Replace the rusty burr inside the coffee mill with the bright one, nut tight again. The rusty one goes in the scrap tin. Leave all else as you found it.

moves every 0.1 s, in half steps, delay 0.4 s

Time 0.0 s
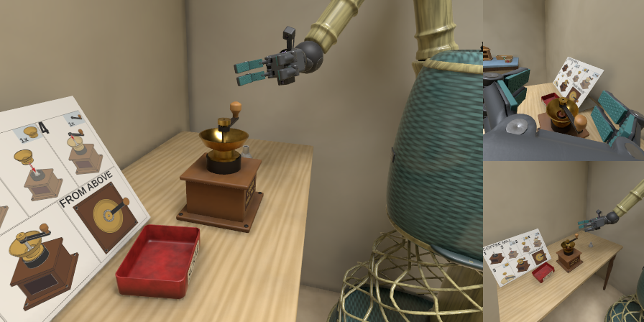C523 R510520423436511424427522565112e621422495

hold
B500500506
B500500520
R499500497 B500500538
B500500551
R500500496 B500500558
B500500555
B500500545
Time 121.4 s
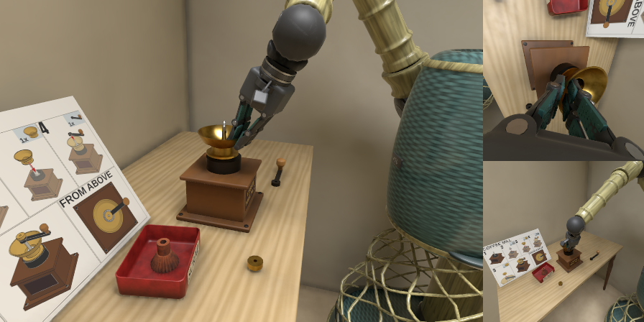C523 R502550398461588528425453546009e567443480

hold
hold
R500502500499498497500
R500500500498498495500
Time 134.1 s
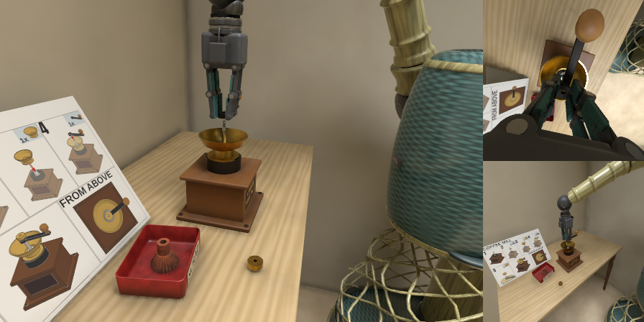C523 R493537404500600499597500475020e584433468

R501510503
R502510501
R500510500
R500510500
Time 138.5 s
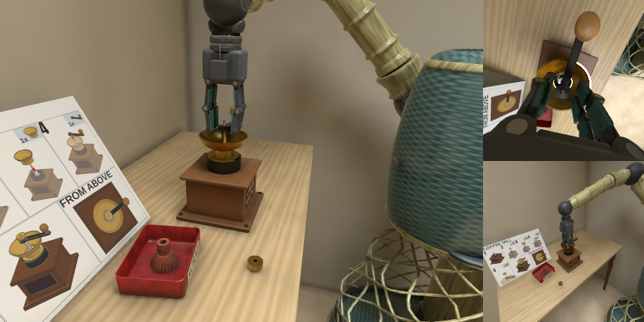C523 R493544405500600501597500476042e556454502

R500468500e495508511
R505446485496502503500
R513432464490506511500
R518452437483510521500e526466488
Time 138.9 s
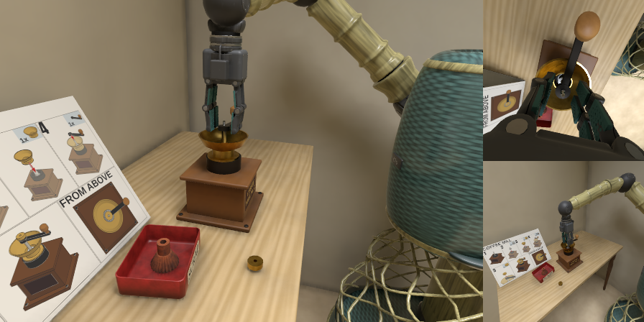C523 R493544405500600500597501477042e547465510

R526490410475512528500e521472479
R529530396473514527500e517474466
R530548399475514523500e511478452
R531564406481512515500e500488437
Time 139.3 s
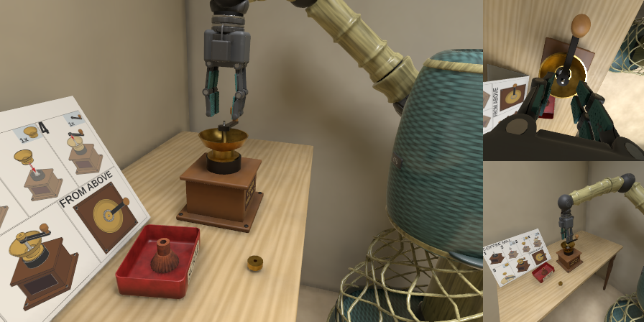C523 R494534401496600497597503474042e549463510

R528576416489512504500e491500424
R525588423499510493500e477518411
R522594433509510482500e464538406
R520600441517508475500e455556402
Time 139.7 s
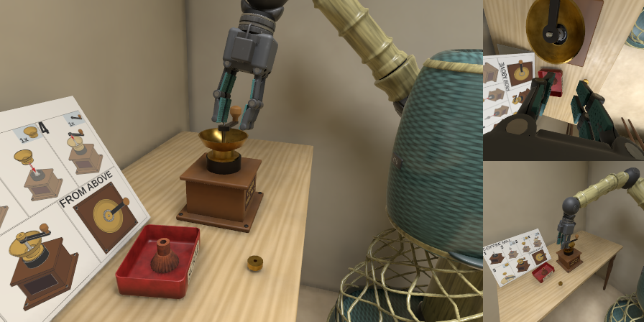C523 R500537381476595481592516463042e553457503

R519604447521508470500e450570402
R518600455520506472500e455572411
R514592467515504478500e465566427
R510574480511504487500e477550453
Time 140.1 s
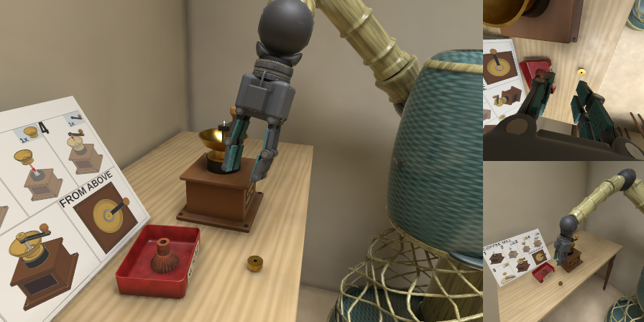C523 R505555365479596483589512456042e548461484

R504554491
R500530496501500498500
hold
hold
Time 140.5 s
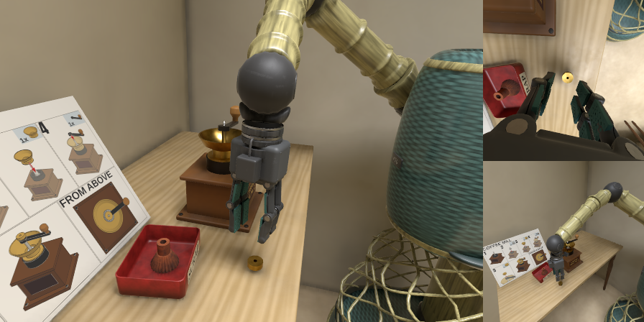C523 R509576355498600497588501452042e539475465

hold
R502502501
R504510502
R504520504
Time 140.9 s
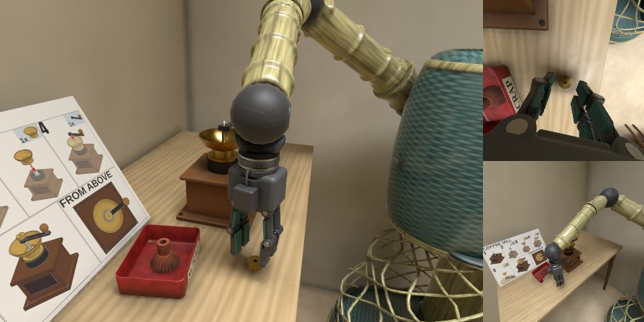C523 R509584353501600500587500452042e536480461

R504528504
R503530504
R502526501
R502522501
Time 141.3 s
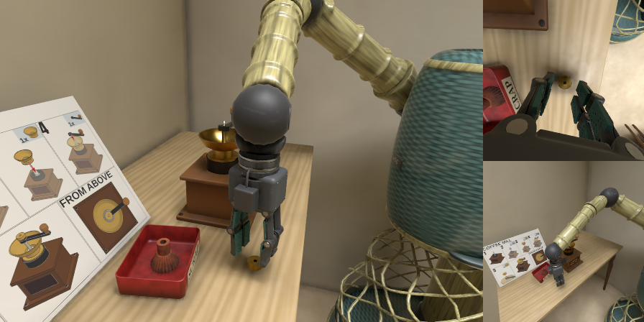C523 R509585354500600500588500452042e536480461

R502514501
Re496506503
hold
hold
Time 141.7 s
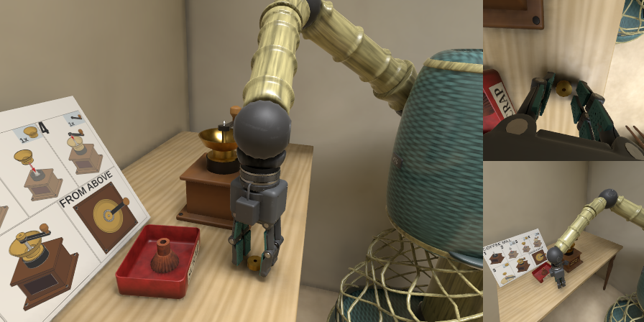C523 R510591354500600500588500452042e536482460

R500498500499500502475
hold
R500500500500500500500
hold
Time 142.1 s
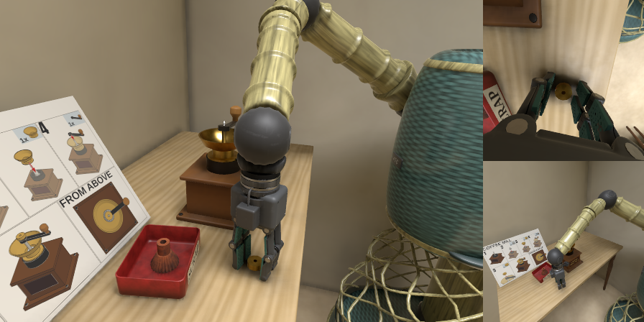C523 R510593354500600500588500452042e535483460

hold
hold
R500482500
R499458502500496500500
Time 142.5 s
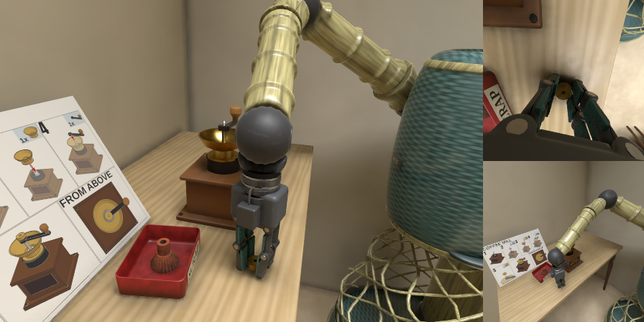C523 R510593355500600500588500452026e535483460

R497432510500486500500e506478528
R495416520500472500500e504480542
R488406532500454500500e501482556
R486402542500440500500e498486566
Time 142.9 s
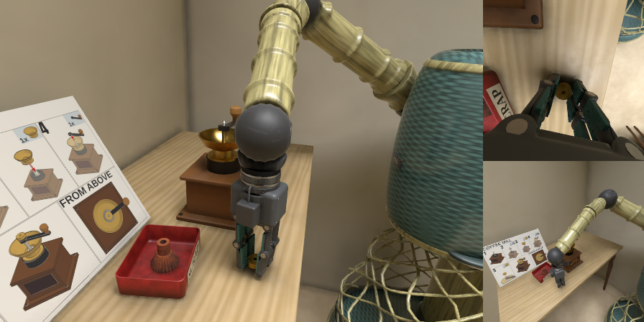C523 R510592355500600500588500452025e536482460

R485402548500432500500e498492568
R484406550502430501500e497498565
R483418547502428501500
R482428549501426498500
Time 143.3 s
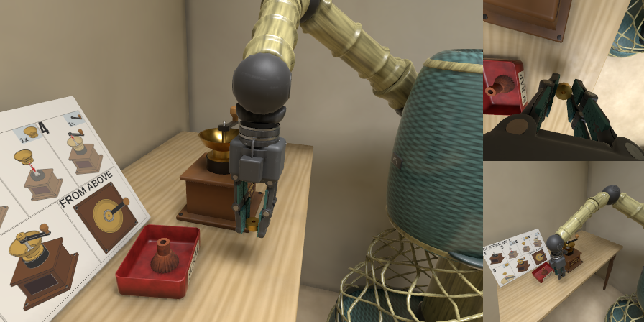C523 R508572360500600499597500477025e537477469

R484440550501426498500e493514555
R483446552502426501500e491518554
R482456549502428501500e491520549
R483460547500426500500e492520547
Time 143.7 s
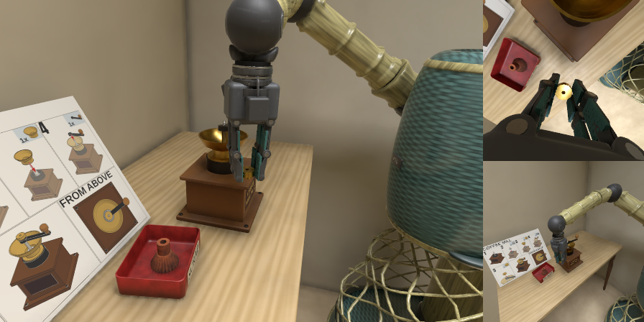C523 R505552370499600499595501530025e536476484

R482466549500426500500e493522546
R484468550500428500500e493522546
R484470550502428501500e495522542
R484472550502426501500e496522540
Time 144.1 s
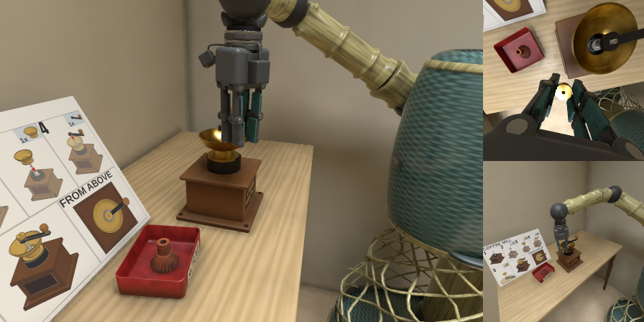C523 R501541381500600500565500576025e535480496

R482474549500426500500e496524540
R483476547500430500500e495524538
R485492544502436501500e494528535
R488512534502446501500
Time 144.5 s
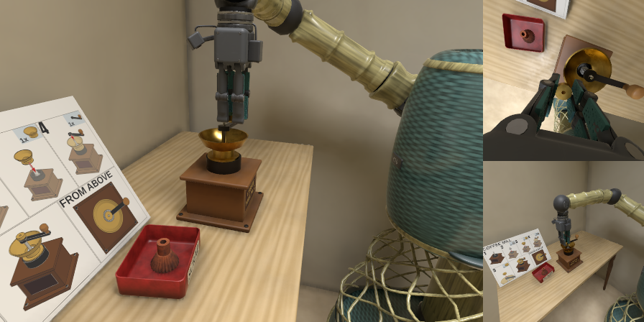C523 R497534393500600500515500599025e533484506

R492528521500468500500
R498532508500486500500
R502520501
R501506498
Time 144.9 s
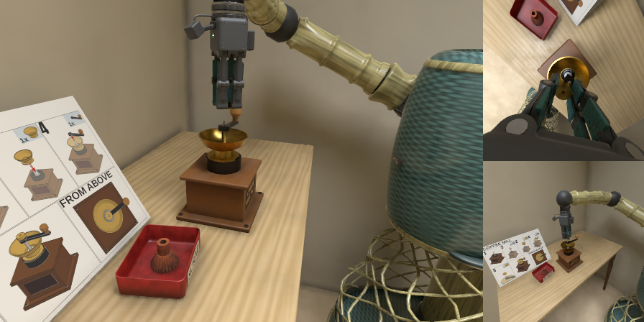C523 R494531402500600500470500595025e532490515

hold
hold
R498502499
R498506499
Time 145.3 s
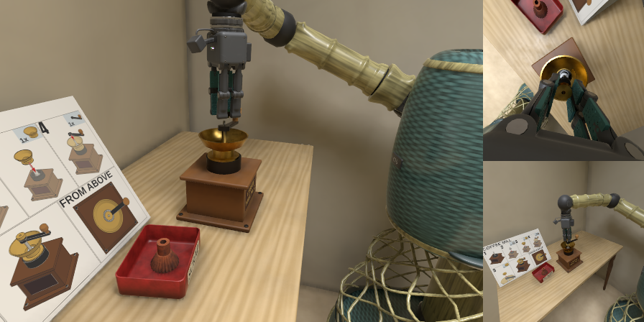C523 R493536405500600500456500590025e531494518

R498508499
R498510499
R498510499
R501510498e496512500
R501512498
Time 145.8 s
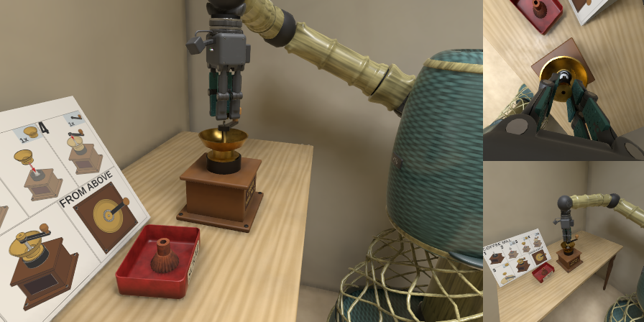C523 R493537404500600500456500590025e531494518

R498498499
hold
hold
hold
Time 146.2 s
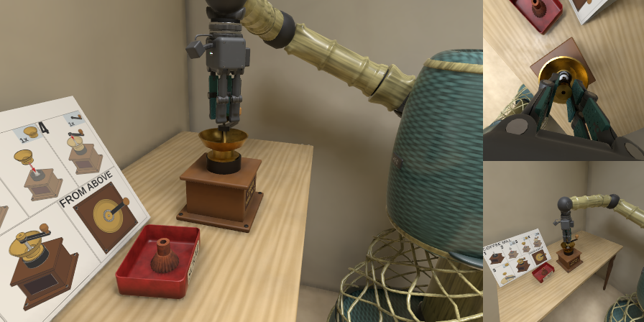C523 R493539404500600500456500590025e531495518

hold
hold
hold
R501498498
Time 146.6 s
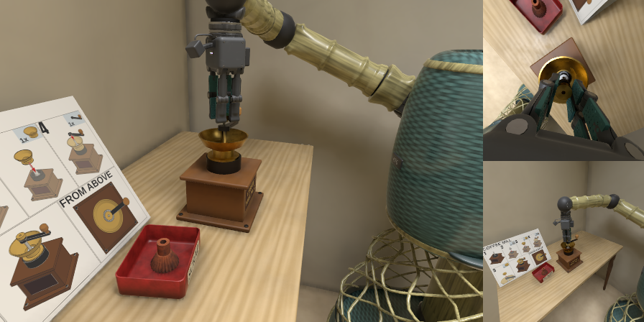C523 R493539404500600500456500590025e531495518

R501500498500502500500
R500502500
R500506500
R500508500
R500508500
R501508498
R501508498
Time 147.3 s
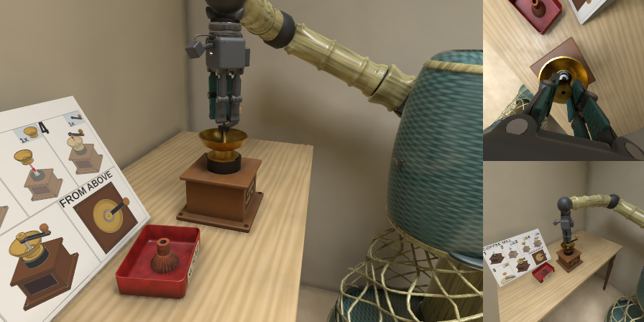C523 R493539404500600500457500590025e531495518

R500500500
hold
hold
hold
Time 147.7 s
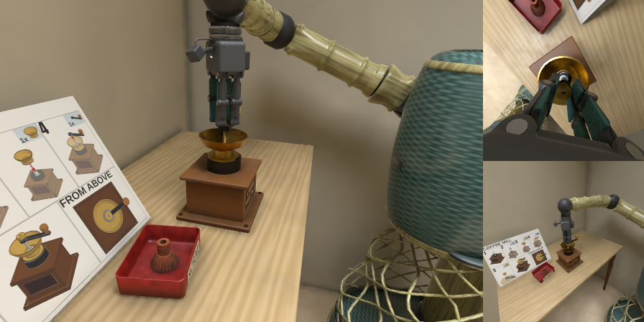C523 R493540405500600500457500590025e531496518

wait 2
R501500498500514500500
R501500498500536500500
R501500498500566500500e510478498
R500500500500590500500
R500500500500602500500e517464497
R500500500500604500500
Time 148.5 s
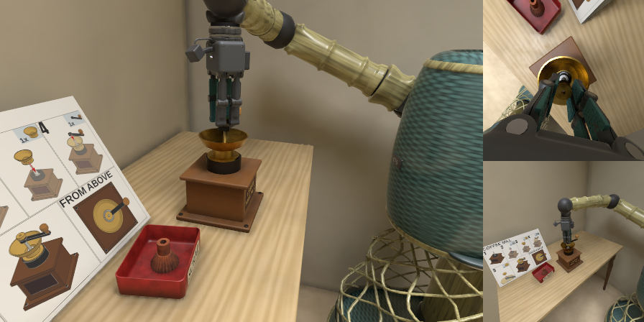C523 R493540405500600500460500592025e531495518

R500500500500608500500e521460495
R500500500500610500500
R500500500500612500500e523456489
R500500500500610500500
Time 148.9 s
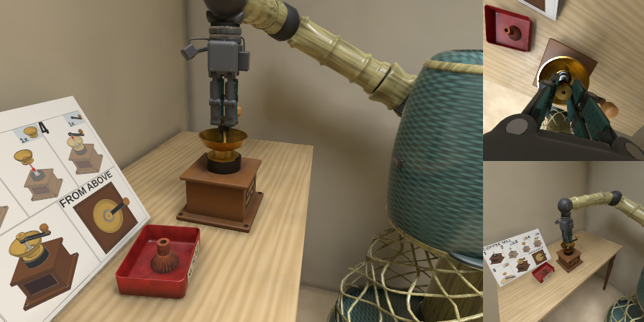C523 R493540405500600500520500598025e534488517

R500500500500610500500e527454486
R500500500500610500500
R500500500500610500500e530452479
R500500500501612498500
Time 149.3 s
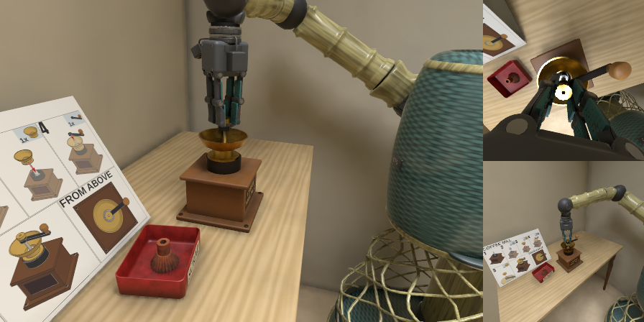C523 R493540405500600500586500552025e539479516

R500500500501612498500e533450474
R500500500500610500500
R500500500500610500500e538450468
R500500500501612498500
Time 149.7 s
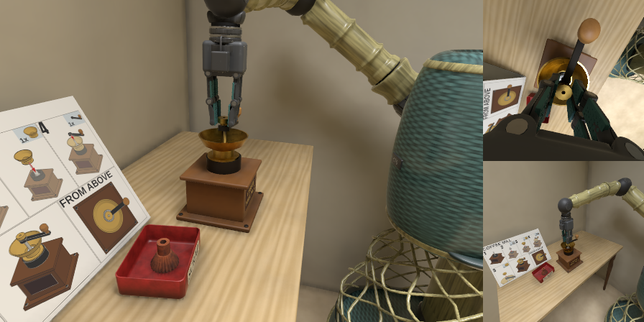C523 R493540405500600500596500472025e545469512

R500500500500610500500e543452459
R500500500500610500500
R500500500500610500500e545452451
R500500500500610500500
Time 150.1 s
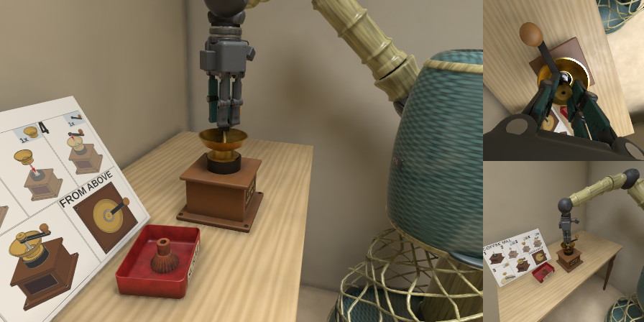C523 R493540405500600500544500410025e553458506

R500500500500610500500e550456440
R500500500500610500500
R500500500501610498500e552464432
R500500500503610499500e549470428
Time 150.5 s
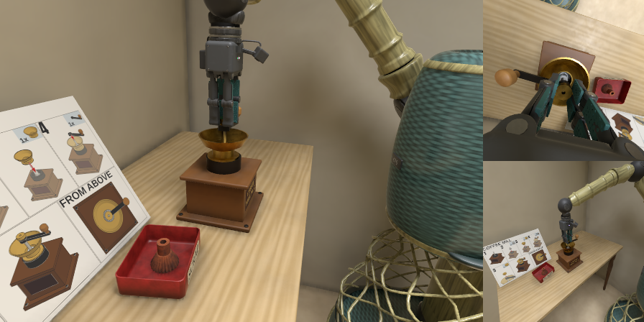C523 R493540405500600500463500407025e563447496

R500500500503610499500
R500500500501606498500e551478420
R500500500500574500500
R499500502502530501500
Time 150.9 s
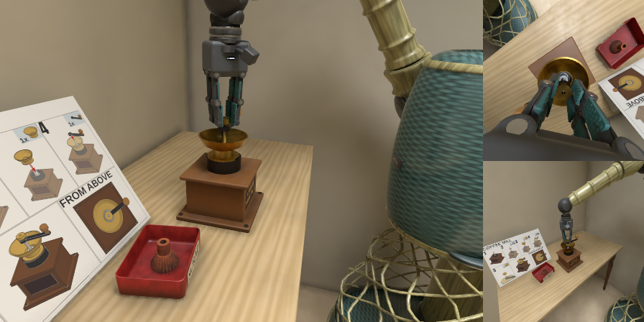C523 R493541405500600499406500465025e573438483

hold
hold
R500500500500500500500
hold
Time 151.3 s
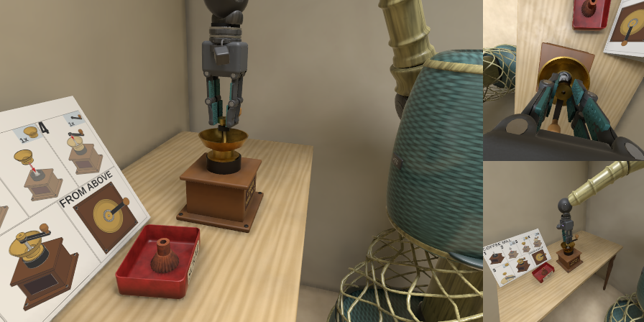C523 R493541405500600499407500536025e583434468

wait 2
R500500500500482500511
R500500500502462501500
R500500500502432501500e469512549
R500498500500404500500
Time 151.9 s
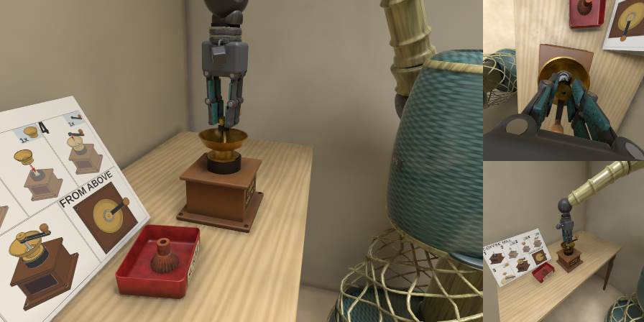C523 R493541405500600500408500539025e584433467

R499500502500392500500e446528578
R499500502500390500500
R501500498500388500500e447538572
R501500498500390500500
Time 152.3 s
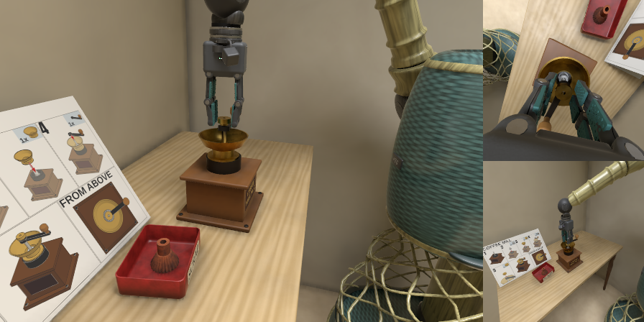C523 R493541405499600500401499511036e580435473

R500500500500390500500e447544561
R500500500500390500500
R500500500500390500500e450550551
R501500498502390501500
